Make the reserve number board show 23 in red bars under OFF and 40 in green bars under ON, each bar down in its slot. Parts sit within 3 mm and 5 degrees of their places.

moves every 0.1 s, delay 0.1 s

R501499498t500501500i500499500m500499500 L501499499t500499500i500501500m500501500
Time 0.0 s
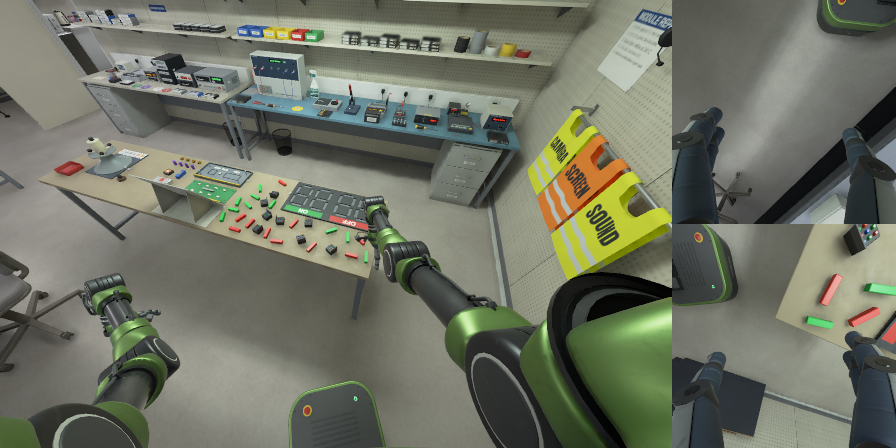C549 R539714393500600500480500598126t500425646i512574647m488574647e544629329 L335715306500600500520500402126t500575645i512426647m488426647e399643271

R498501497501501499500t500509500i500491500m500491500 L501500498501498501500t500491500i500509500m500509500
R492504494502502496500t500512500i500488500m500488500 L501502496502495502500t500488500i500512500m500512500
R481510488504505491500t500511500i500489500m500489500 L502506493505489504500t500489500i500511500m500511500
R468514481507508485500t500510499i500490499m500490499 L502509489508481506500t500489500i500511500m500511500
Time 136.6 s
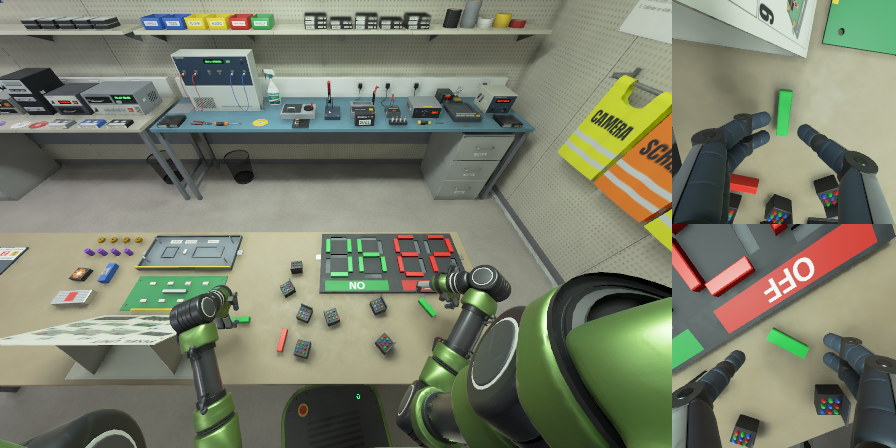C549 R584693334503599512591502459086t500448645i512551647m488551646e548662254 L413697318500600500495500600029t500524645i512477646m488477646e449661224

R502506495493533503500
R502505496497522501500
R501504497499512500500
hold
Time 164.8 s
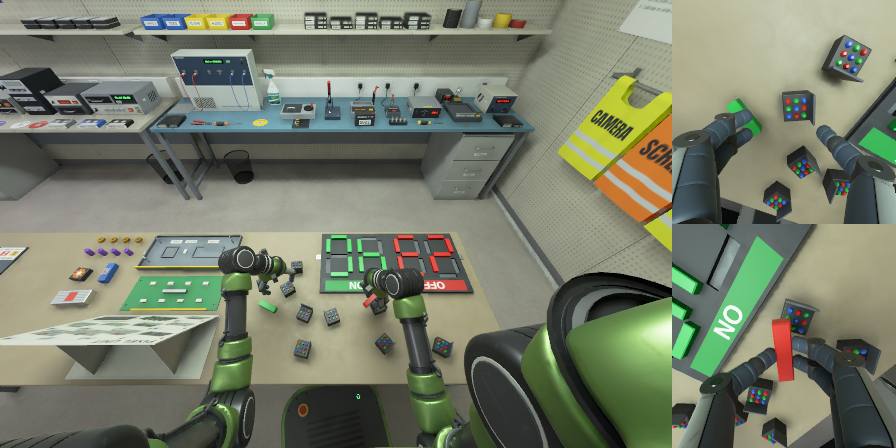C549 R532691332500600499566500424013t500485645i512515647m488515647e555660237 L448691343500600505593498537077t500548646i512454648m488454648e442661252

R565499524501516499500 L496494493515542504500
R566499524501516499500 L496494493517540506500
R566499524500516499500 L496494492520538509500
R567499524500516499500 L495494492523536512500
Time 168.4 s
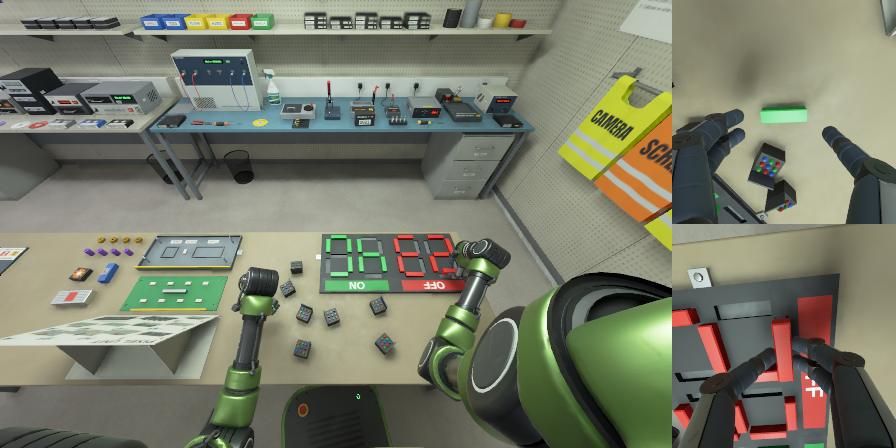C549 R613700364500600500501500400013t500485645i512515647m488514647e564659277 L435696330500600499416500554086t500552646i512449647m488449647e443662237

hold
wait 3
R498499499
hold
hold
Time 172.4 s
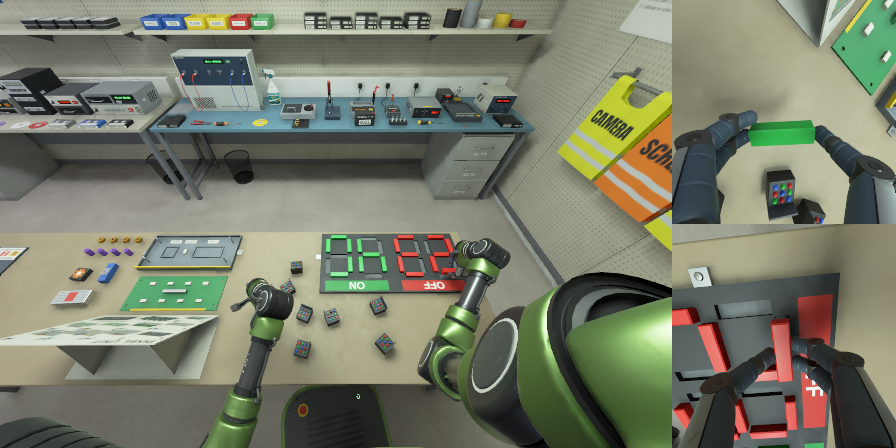C549 R613700364500600500501500400013t500484646i512514647m488514647e564660277 L430694326462592504448475581062t500540645i512463646m488458647e441662226

L496500496489510519500t500497500i500499500
L496500496489510519500t500498500m500505500
L496500495488510518500
L495501495488509518500t500499500i500499500
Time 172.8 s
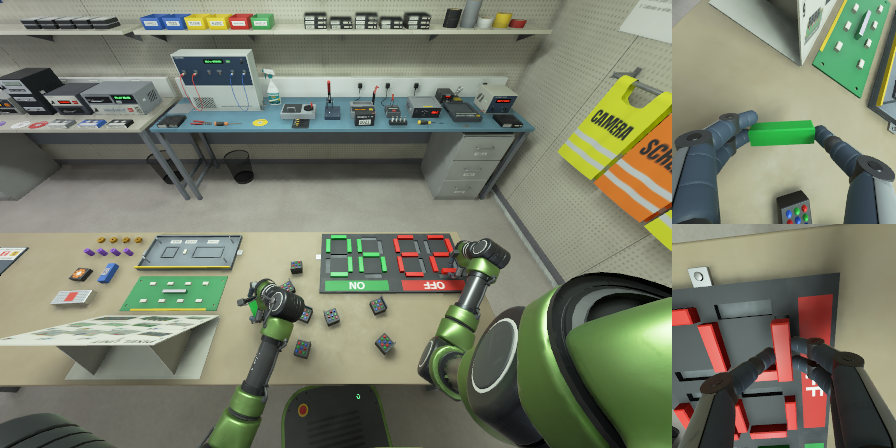C549 R613700364500600500501500400013t500484646i512514647m488514647e564660277 L428694324442582498464476590063t500540645i512463646m488457647e441662228

L495501496487509519500i500499500
L496502496487508519500m500504500
L496503496487508519500t500497500m500505500
L496505496486507518500t500496500
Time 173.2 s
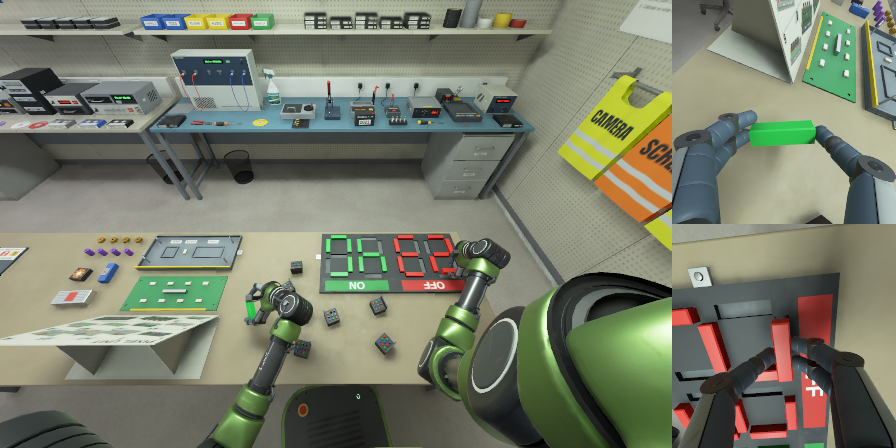C549 R613700364500600500501500400013t500484646i512514647m488514647e564660277 L426694323425566493478485596064t500541645i512463646m488458647e441662229

L495508496486507518500i500501500m500506500
L496516496485506516500
L498528497484504513500
L499533498485502510500t500497500m500505500
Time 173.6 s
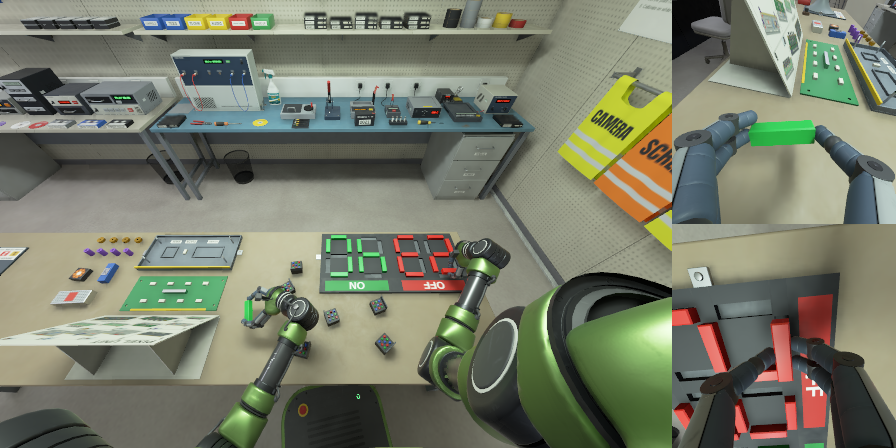C549 R613700364500600500501500400013t500484646i512514647m488514647e564660277 L425698322413548490487498599063t500541646i512463646m488458647e441662231

L499531499486501507500i500499500
L499523500490500504500t500498500
L500515499m500504500
L500508499498500501500t500499500m500502500
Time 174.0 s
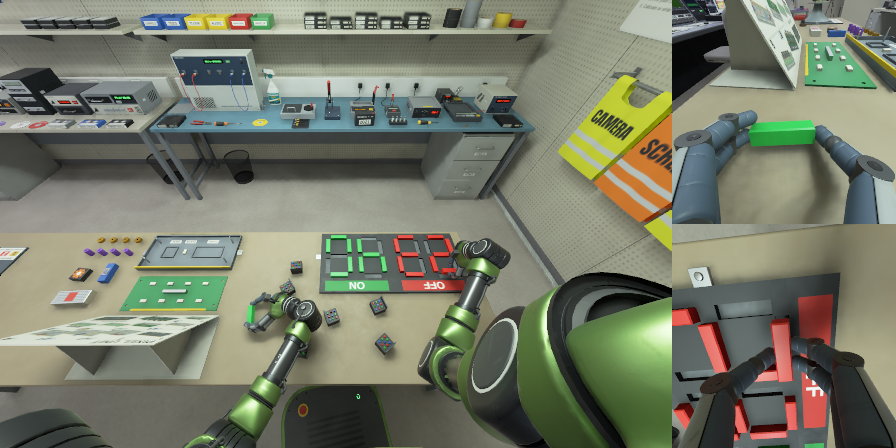C549 R613700364500600500501500400013t500484646i512514647m488514647e564659277 L425708322409538484488513598063t500541646i512463646m488458647e443662236

Lt500499500i500501500m500499500
Lt500501500i500499500m500498500
Lt500503500i500497500m500497500
Lt500505500i500495500m500496500
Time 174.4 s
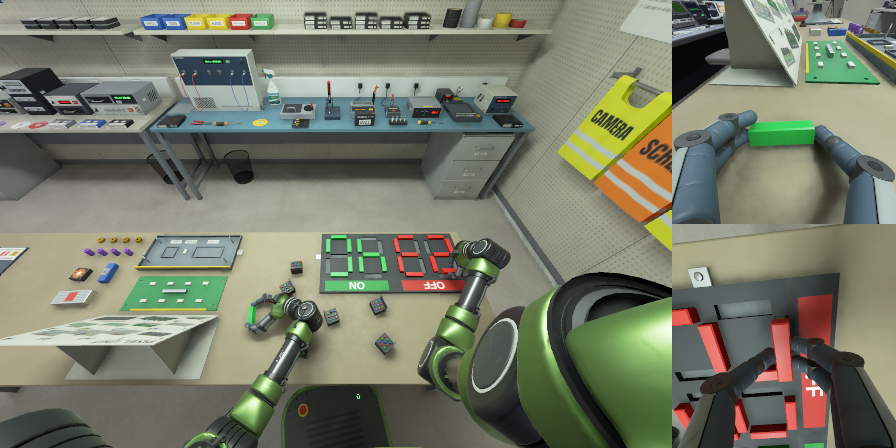C549 R613700364500600500501500400013t500484646i512514647m488514647e564660277 L425709322409537484488514598065t500541646i512463646m488456647e444662238

Lt500508500i500489500m500493500
L499500499t500509500i500488500m500493500
Li500491500m500496500
hold
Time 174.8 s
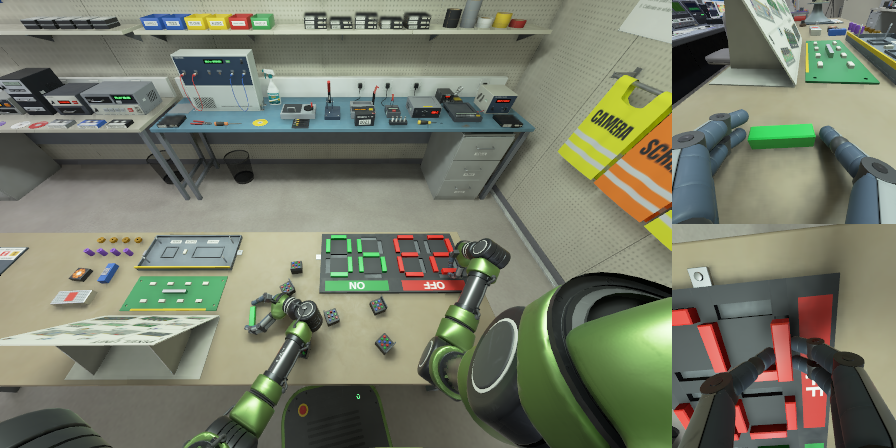C549 R613700364500600500501500400013t500484646i512514647m488514647e564660277 L425709322409538484488513598082t500550646i512452647m488449647e444662238

hold
L499493499503500499500
L499481499507500497500
L499474499511498494500
L499474499514494490500
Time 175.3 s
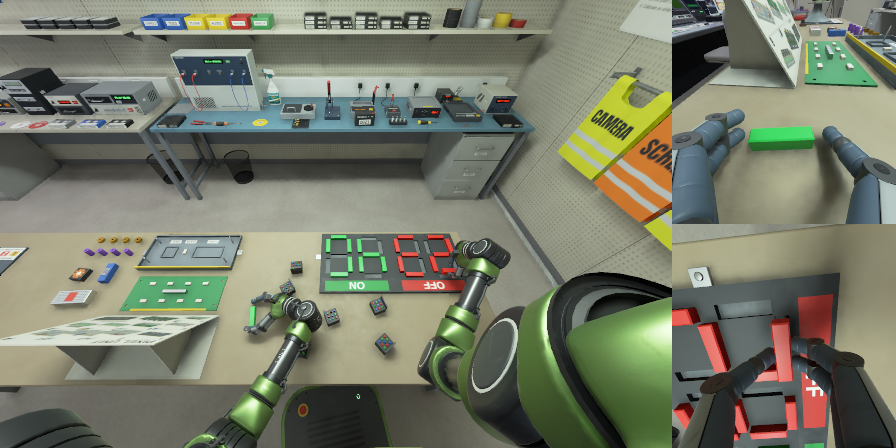C549 R613700364500600500501500400013t500484646i512514647m488514647e564659276 L425707322409539485488511599086t500552646i512449647m488449647e443662236

L498480499515489488500
L498486499515487487500
L498490499514485487500t500492500i500509500m500507500
L498492500514485487500t500489500i500512500m500511500
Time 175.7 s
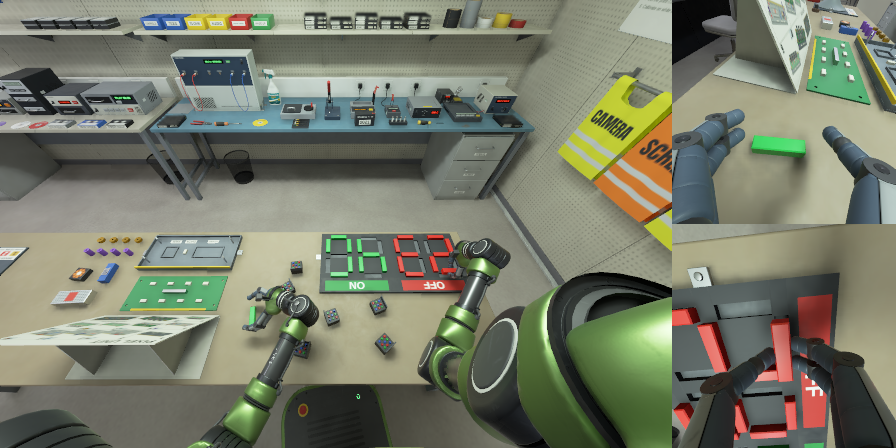C549 R613700364500600500501500400013t500484646i512514647m488514647e564660277 L424700322417553484479496598086t500552646i512449647m488449647e442662234

L498493500513485487500t500489500i500512500
L498493499513485488500t500489500i500512500m500511500
L498493499513484488500t500488500i500512500m500512500
L498493499513484488500t500488500i500512500m500512500
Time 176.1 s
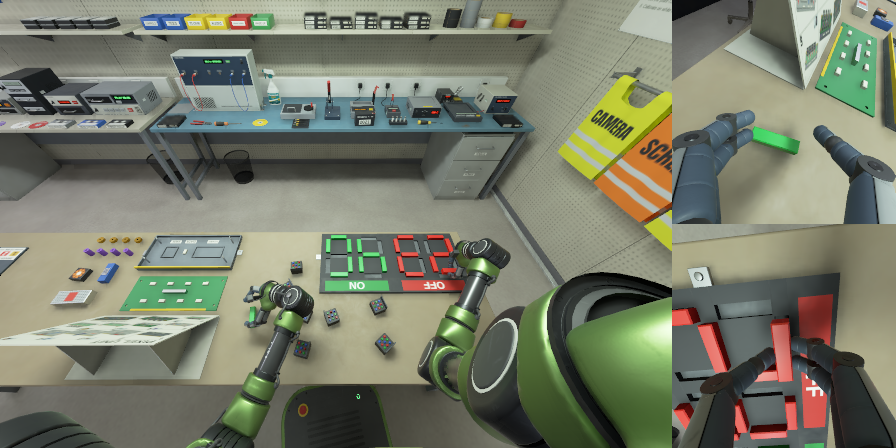C549 R613700364500600500501500400013t500484646i512514647m488514647e564660277 L424698322429568480460485591062t500540646i512462647m488460647e443662235

L497494499513484488500t500488500i500511500m500512500
Rt500512495m500491497 L497494499513483488500t500497499i500502500m500502499
L497495499513483488500t500493498i500505499m500506498
L498495499513483489500t500498500i500501500m500502500
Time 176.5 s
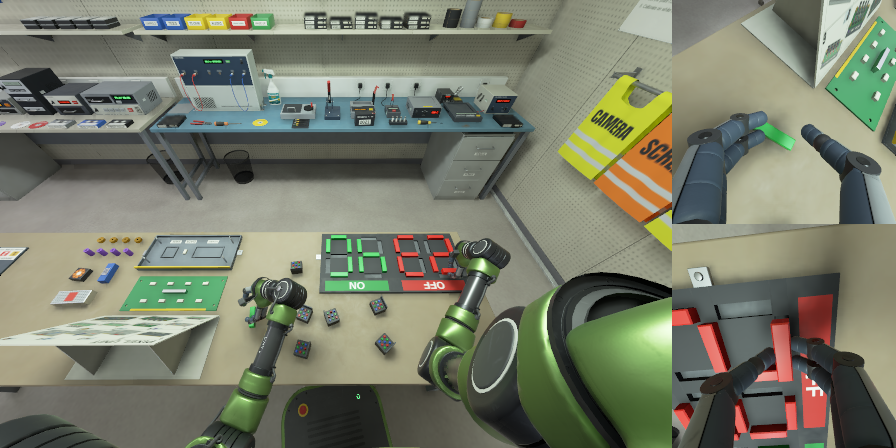C549 R613700364500600500501500400013t500484646i512514647m488514647e564660277 L424696322444580479441479578037t500527646i512474647m488472647e443662236

L498496498513483489500t500494499i500505499m500505499
L498497498513483489500t500492498i500507499m500507499
L497498498512482489500t500499500i500501500m500501500
L497499498512482489500t500497500i500503500m500503500
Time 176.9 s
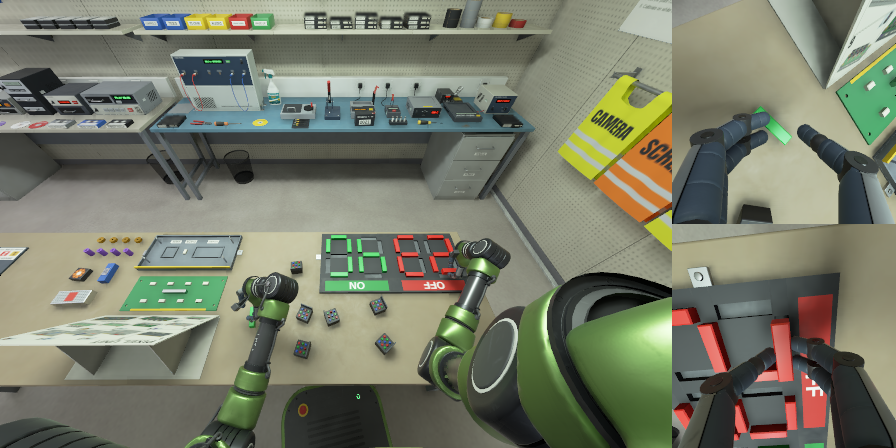C549 R613700364500600500501500400013t500484645i512514647m488514647e564660277 L424695322459590483424477561028t500522644i512478646m488477646e443662237

L497499499512482490500t500504502i500498501m500499501
L498500498512482490500
L498500498511482490500
L498501498511481490500
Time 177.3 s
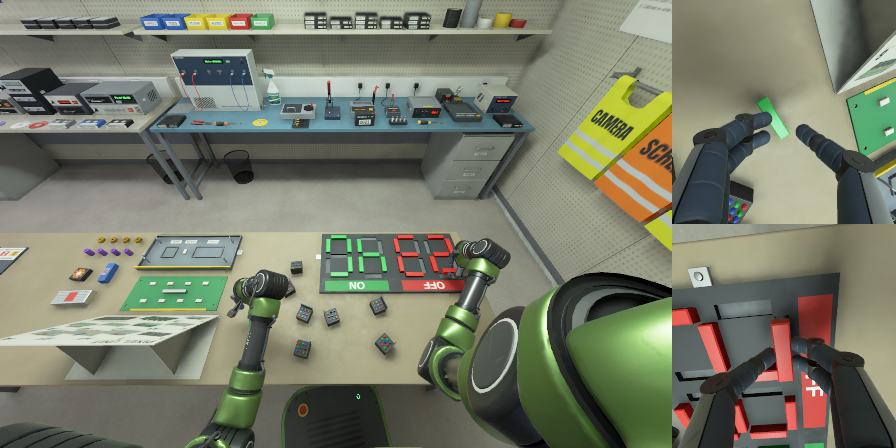C549 R613700364500600500501500400013t500484645i512514647m488514647e564660277 L424695322474596489411480540028t500522645i512478646m488478646e443662237

L498500498511481490500
L497501498511480491500
L497501498510480491500
L498502498510480491500
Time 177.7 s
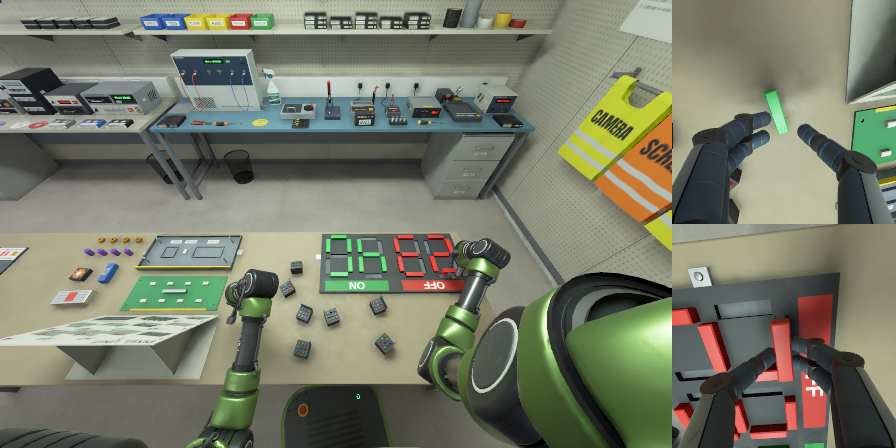C549 R613700364500600500501500400013t500484645i512514647m488514647e564660277 L423695321487599498402487516029t500524646i512478647m488477646e443662236

L498502498508480491500
L498503499506480492500
L498503499502483493500
L499503500496490496500
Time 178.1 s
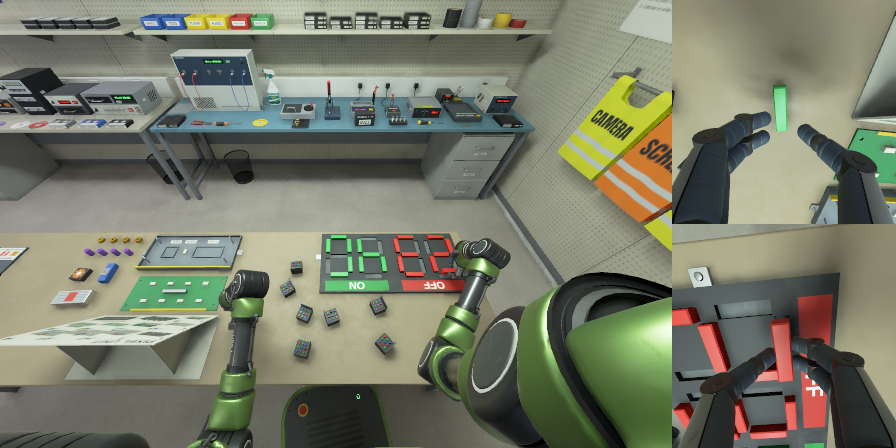C549 R613700364500600500501500400013t500484645i512514647m488514647e564660277 L423696321496600505400496495029t500524646i512478647m488477647e443662236

L500502500494496498500
hold
L499500499497500500500
hold
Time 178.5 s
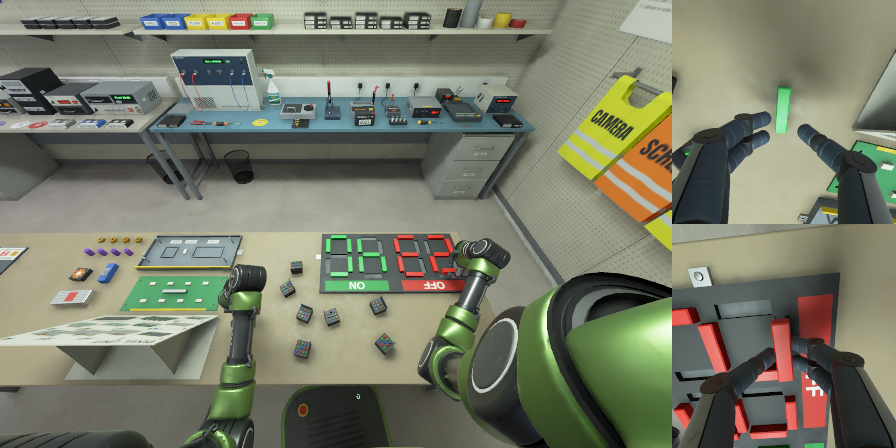C549 R613700364500600500501500400013t500484645i512514647m488514647e564659276 L423697321500600501402500483029t500524646i512478647m488477647e443662240

hold
hold
R499506499 L501514497
R498513499 L503527496500499500500t500499500
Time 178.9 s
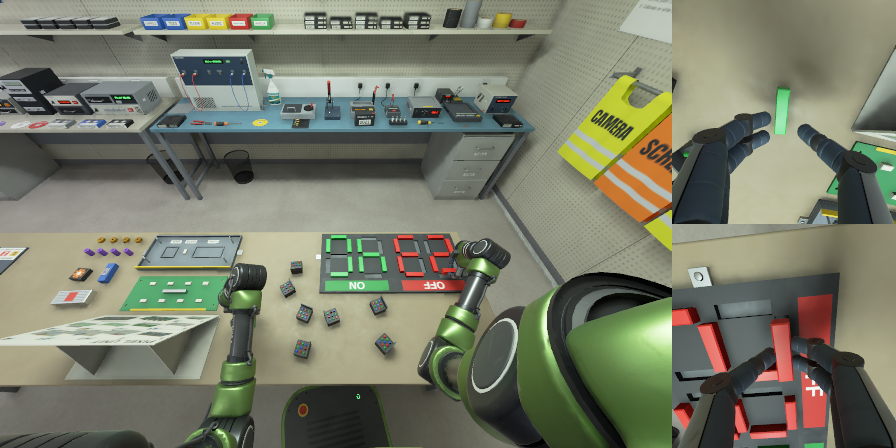C549 R613700364500600500501500400013t500484645i512514647m488514647e564660277 L423697321500600500401500483029t500524646i512478647m488477647e443662240

R498517498 L503532495t500496499i500503500m500503500
R499516498t500509496i500493497m500493497 L501526497t500496500
R499511499t500503499i500497499m500497499 L500517499t500495500i500505500m500505500
R499507499t500499500i500501500m500501500 L500510499t500496500i500505500m500505500
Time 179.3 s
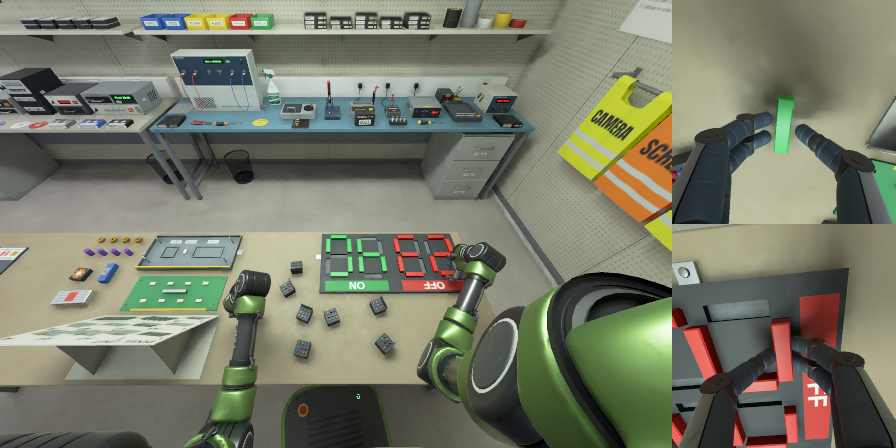C549 R612706364500600500501500400013t500484645i512514647m488515647e564660276 L424707320500600500402500482024t500520645i512480647m488479646e443662238

Rt500498500i500502500m500502500 Lt500495500i500505500m500505500
Rt500497500i500503500m500503500 Lt500495500i500505500m500505500
R500493499t500496500i500504500m500505500 L500495499t500498500i500505500m500505500
R500485498t500492500i500508500m500509500 L500489499t500498499i500502499m500502499
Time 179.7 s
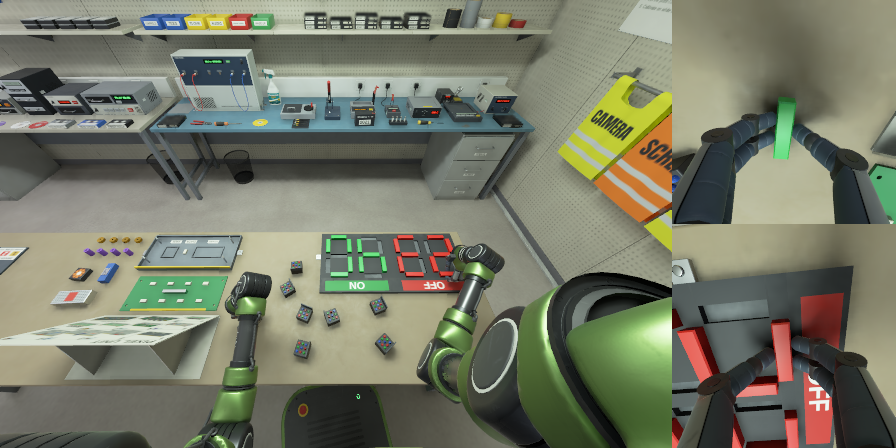C549 R612707364500600500501500400018t500481645i512517647m488516647e564660276 L424709321500600500402500482015t500516646i512484647m488484647e443662238

R500475496500502500500t500494500i500506500m500507500 L500476500501501500500t500493497i500505498m500505498
R501468492501503500500t500497500m500503500 L502465501501502500500t500488495i500508497m500507497
R502466485500505500500t500492500i500509500m500509500 L512458509503504501500t500488495i500508497m500508497
R503467479500505500500t500484500i500517500m500516500 L523458517505507501500i500509497m500509497
